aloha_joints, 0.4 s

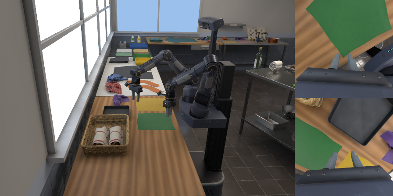R joints -28 55 -2 63 -17 72 -6, 556 12 130, 0 0 -100, 62 -78 0, 45. L joints 54 10 57 128 -36 54 -14, 322 250 111, 0 0 -100, -65 -76 0, 26. Torso joints 490. Base. Camera 616 1813 905, -8 -92 -39, -100 8 2
[0.946, 0.171, 1.000, 2.226, -0.628, 0.943, -0.252, 0.24, -0.483, 0.953, -0.043, 1.099, -0.295, 1.264, -0.098, 0.41, 0.490, 0.000, 0.000, 0.000]

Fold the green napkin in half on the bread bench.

[0.778, 0.258, 0.974, 2.248, -0.706, 0.953, 0.213, 0.27, -0.587, 1.017, -0.089, 1.077, -0.239, 1.246, 0.225, 0.34, 0.489, 0.000, 0.000, 0.000]
